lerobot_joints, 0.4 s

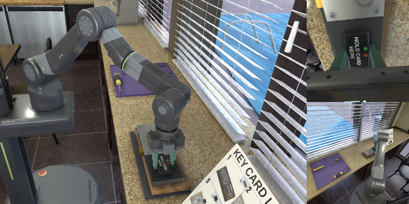R joints 47 60 48 0 71 44, 472 -537 935, 0 0 -100, 100 -2 0, 45. Torso joints 482. Base. Camera 261 -1140 1544, 23 83 -51, 97 -24 5
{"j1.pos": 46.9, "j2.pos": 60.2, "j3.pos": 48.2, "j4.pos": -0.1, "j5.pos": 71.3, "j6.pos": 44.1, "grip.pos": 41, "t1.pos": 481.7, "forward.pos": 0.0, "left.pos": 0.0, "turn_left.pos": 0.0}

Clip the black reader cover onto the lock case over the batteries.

{"j1.pos": 47.1, "j2.pos": 60.5, "j3.pos": 49.0, "j4.pos": 0.2, "j5.pos": 70.4, "j6.pos": 43.9, "grip.pos": 32, "t1.pos": 479.7, "forward.pos": -0.1, "left.pos": -0.1, "turn_left.pos": 0.0}
